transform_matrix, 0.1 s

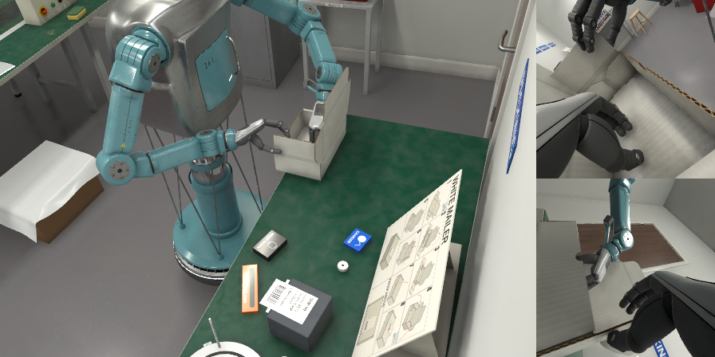R 380 -105 914, 90 6 -44, 29 67 68, 39, tips 14 20 125, 21 74 125, 4 74 125. L 445 39 818, 7 0 -100, -3 100 -1, 34, tips 15 -23 124, 21 -72 125, 4 -72 126. Base. Camera 907 -1127 1880, -36 62 -69, 91 41 -10
right matrix: -0.335 0.291 0.896 0.380 0.739 0.671 0.058 -0.105 -0.584 0.682 -0.440 0.914; gripper: 0.039; thumb: 0.014 0.020 0.125; index: 0.021 0.074 0.125; middle: 0.004 0.074 0.125
left matrix: -0.997 -0.034 0.067 0.445 -0.035 0.999 -0.004 0.039 -0.067 -0.006 -0.998 0.818; gripper: 0.034; thumb: 0.015 -0.023 0.124; index: 0.021 -0.072 0.125; middle: 0.004 -0.072 0.126
base: 0.000 0.000 0.000

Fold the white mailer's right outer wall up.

right matrix: -0.319 0.272 0.908 0.381 0.769 0.635 0.080 -0.093 -0.555 0.723 -0.411 0.938; gripper: 0.036; thumb: 0.015 0.023 0.124
left matrix: -0.997 -0.034 0.068 0.445 -0.034 0.999 0.005 0.040 -0.068 0.003 -0.998 0.809; gripper: 0.042; thumb: 0.015 -0.020 0.125; index: 0.022 -0.080 0.126
